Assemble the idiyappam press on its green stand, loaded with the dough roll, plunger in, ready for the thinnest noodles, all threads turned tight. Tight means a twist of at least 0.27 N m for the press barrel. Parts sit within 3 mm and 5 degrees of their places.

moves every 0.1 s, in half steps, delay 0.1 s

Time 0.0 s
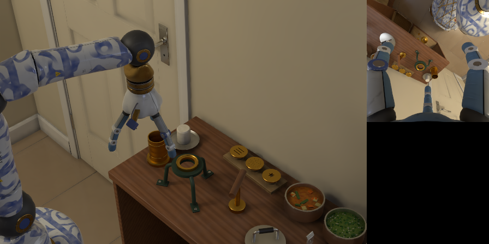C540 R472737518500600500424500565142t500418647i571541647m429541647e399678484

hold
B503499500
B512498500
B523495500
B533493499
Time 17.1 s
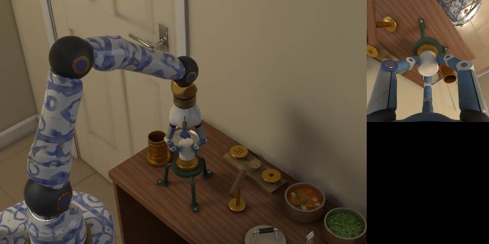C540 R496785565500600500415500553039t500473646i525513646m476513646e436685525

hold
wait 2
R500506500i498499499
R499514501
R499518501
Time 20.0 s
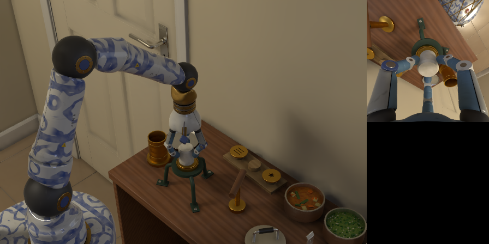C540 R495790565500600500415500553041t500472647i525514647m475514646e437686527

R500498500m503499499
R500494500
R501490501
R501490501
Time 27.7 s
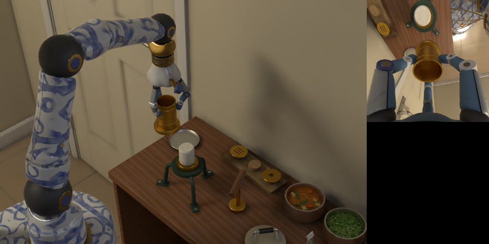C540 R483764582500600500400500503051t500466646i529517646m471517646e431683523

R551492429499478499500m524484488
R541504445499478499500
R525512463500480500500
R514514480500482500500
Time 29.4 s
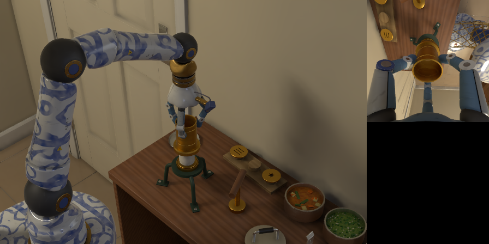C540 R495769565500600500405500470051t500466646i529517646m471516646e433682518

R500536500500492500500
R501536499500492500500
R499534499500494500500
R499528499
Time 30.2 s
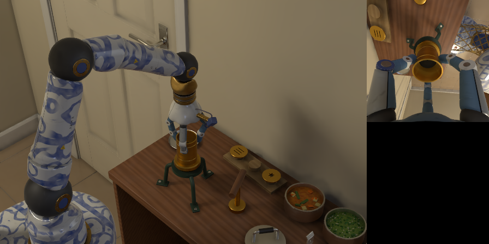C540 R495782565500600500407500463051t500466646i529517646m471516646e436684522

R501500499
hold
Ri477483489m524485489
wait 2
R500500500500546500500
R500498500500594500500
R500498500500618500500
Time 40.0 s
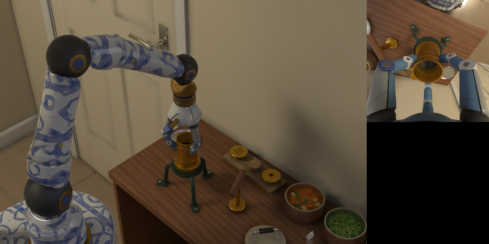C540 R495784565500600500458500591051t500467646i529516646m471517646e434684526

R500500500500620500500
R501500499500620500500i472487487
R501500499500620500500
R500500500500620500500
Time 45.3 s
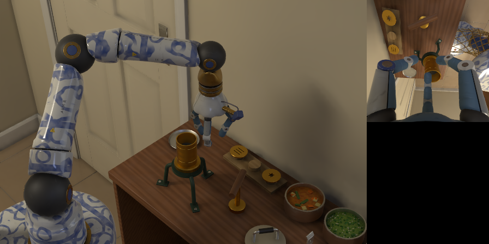C540 R514769554500600500406500467046t500467646i526515645m474515645e431703557

R575562459500478500500
R563574464500478500500i502501500
R548578471501478499500e554536503
R531572483500480497500
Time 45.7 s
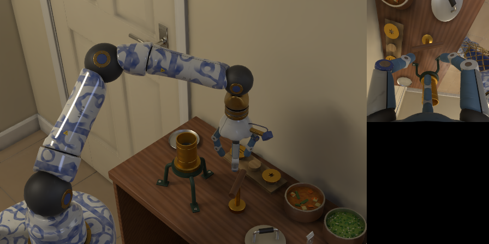C540 R530784545499600500413499450059t500462647i533519647m467518647e451711555

R516558493500482497500
R506542497500482497500
R500524497501484499500
R499512499500488500500
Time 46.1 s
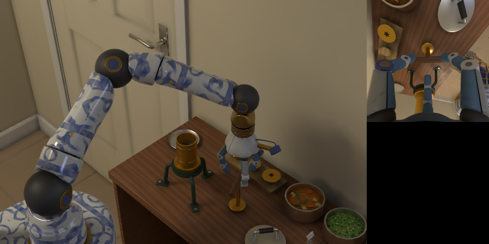C540 R532794544500600500420500441060t500462647i533519647m467518647e454714556

R500504500500492500500
hold
hold
hold
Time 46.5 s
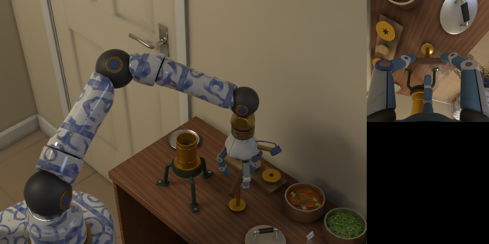C540 R532794544500600500422500437060t500462647i533519647m467518647e454714555

hold
hold
R500500500
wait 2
R497510500500502500500
R494522503
R494534503500502500500
R496542501
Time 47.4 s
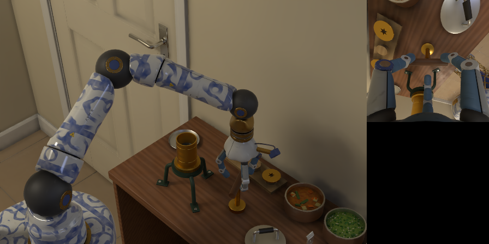C540 R531798544500600500422500438060t500462647i533519647m467518647e454714556

R499544499
R499540499t500504500i497499500m503499500
R499536499t500506500i495498500m505497500
R497534500t500508500i493496500m508496500
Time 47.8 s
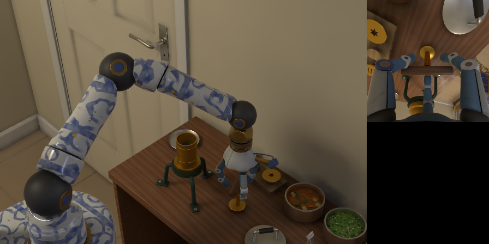C540 R531806544500600500422500438057t500464647i532518647m468518647e455717557

R496526501t500511500i490494500m511494500
R494518503t500503499i497498499m504498499
R494510503t500508498i491495497m509495497
R496506501t500504500i497498500m504498500
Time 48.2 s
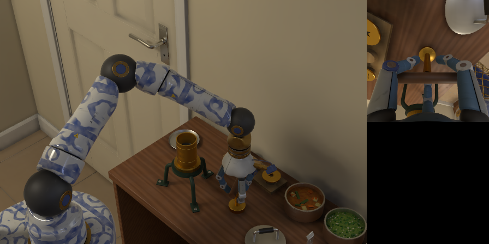C540 R530812545500600500422500438039t500473646i524514646m477513647e456719558

hold
Rt500503501i499499501m502499501
Rt500505500i497498500m504498500
Rt500505500i496498500m505497500
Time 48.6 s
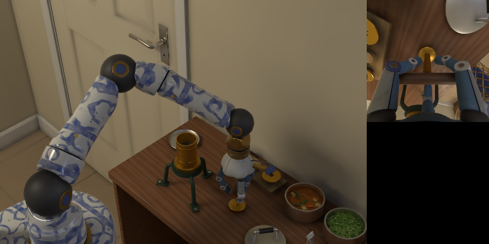C540 R530812545500600500422500438029t500478647i521512646m481511647e456720559

Rt500505500i496498500
Rt500505500i496498500m504497500
Rt500505500i496498500m505497500
Rt500501500i496498500m505497500
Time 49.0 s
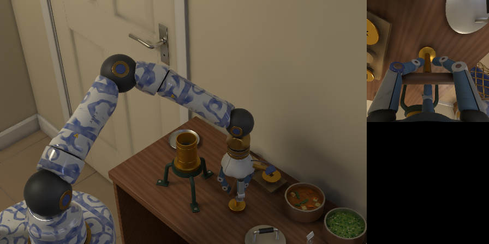C540 R530812545500600500422500438017t500484647i516509646m487508647e456720559

Rt500499500i496498501m505497500
Ri496498500m501500499
Ri496497500m500500499
Rt500503499i497498499m504498498
Rt500508497i492495496m510494496
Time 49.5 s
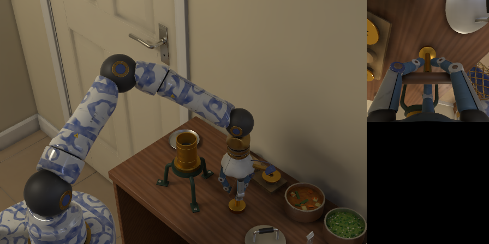C540 R530812545500600500422500438014t500483647i512507647m488507647e456719559

Rt500511495i488493493m514492493
hold
R500496500i488493493
R500486500
R500470500
R500448500t500510495i487493492m514492492e486484497
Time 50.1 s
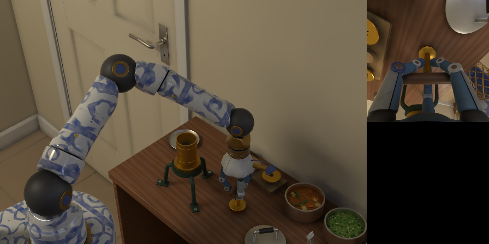C540 R530811545500600500422500438011t500485647i512506647m490506647e455718558

R500424500t500512494i485492490m516491490
R500406500500492500500t500513494i484491490m517490489
R499396501500484500500
R494392503500476500500
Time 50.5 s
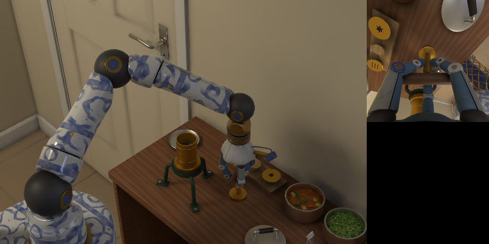C540 R530797545500600500423500436010t500485646i511506646m490506647e452714557

R487394507500470500500
R476396510500466500500
R468400516499462501500
R455406520499460501500e453460476
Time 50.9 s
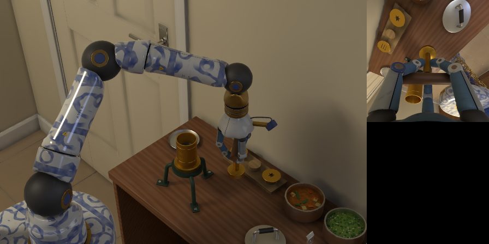C540 R527776546501600500437501422010t500485647i511506646m490506647e446704551

R444414526501458501500e445460476
R429426532501456501500e435456472
R420438536499454501500
R413458540499454501500
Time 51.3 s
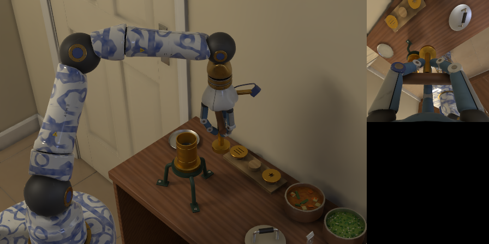C540 R516758551501600500464501407010t500485647i511506646m490506647e434694545

R408474542500456500500
R420492536501458501500
R435504529500460503500
R459514519499464501500
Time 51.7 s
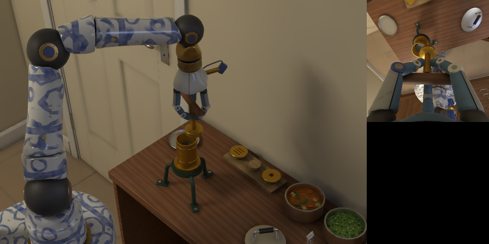C540 R496752560501600500498500400010t500485647i511506646m490506647e418686535

R476516510499468501500
R490510504501474501500
R497504503501478501500
R500498500i485491491m518490489
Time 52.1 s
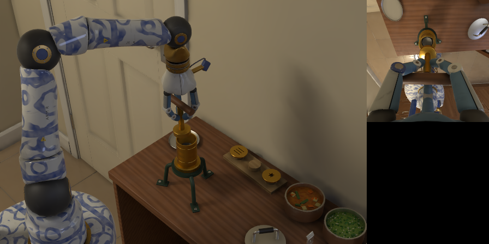C540 R492755562500600500520500402010t500485647i511506646m490506647e417684532

R500496500500496500500
hold
R500498500
hold
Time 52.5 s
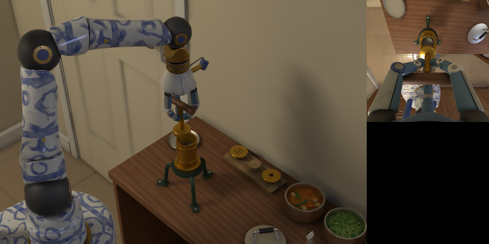C540 R492755562500600500524500403010t500485647i511506646m491506647e417684532

hold
R504504501501500501500
R511512506500500503500
R516520510501500504500
R516524510501500504500
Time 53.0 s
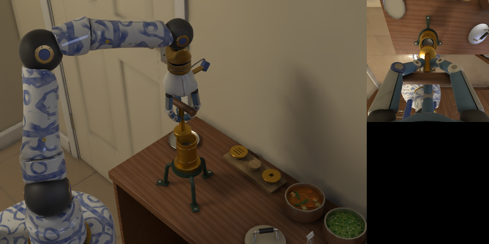C540 R493757562499600500524501403010t500485647i512506646m491506647e418685534

R510528504
R504530501501500501500
R499532501501500504500
R497530500500500506500t501513493i485492491m517489488
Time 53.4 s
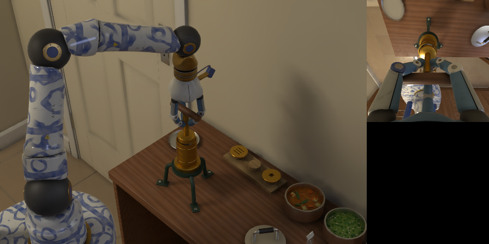C540 R495763564497600501523502403010t500485647i512506647m491506647e421687538

R497526500500500506500
R496518499
R497512497
R499506499
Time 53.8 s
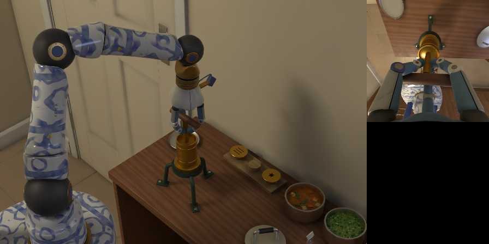C540 R495770564493600501523503403010t500485646i511506646m490506647e423689540

R500504500
R500502500t501510495i489494493m514492491
Rt500503498i496498498m505497497
Rt500499500i501500500m499500500
